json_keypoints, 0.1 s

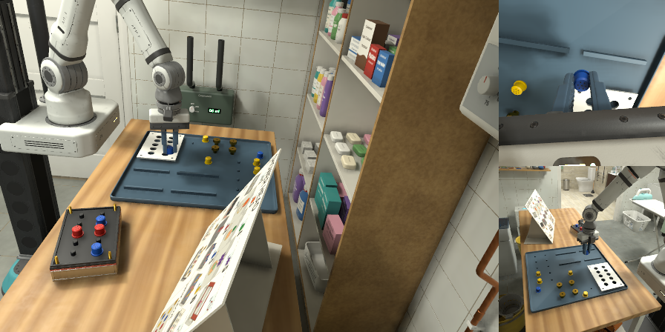R 448 -216 84, 1 0 -100, -97 -25 -1, 19. Base. Camera 643 -1196 614, 4 86 -50, 99 1 10
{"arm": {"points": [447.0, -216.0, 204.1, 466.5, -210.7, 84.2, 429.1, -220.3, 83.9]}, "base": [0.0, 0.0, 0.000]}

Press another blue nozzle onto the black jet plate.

{"arm": {"points": [423.4, -264.8, 210.9, 438.2, -261.4, 90.9, 409.6, -268.7, 90.8]}}
